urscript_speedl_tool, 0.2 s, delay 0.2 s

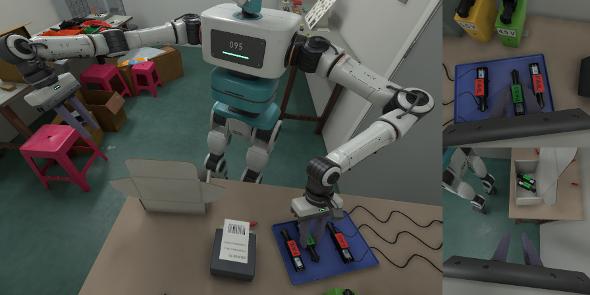R -420 455 498, 30 95 -8, -25 0 -97, 30. L 282 661 225, 8 94 -34, -98 0 -22, 33. Base. Camera 690, 1 73 68, 100 -1 0

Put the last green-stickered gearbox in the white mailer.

speedl(in_tool([0.000, 0.000, 0.000, 0.00, 0.00, 0.00]), a=5) # right
rq_move(195) # right
speedl(in_tool([0.016, -0.002, -0.057, 0.00, 0.00, 0.00]), a=5) # left
rq_move(211) # left
set_base([0.000, 0.000, 0.00])
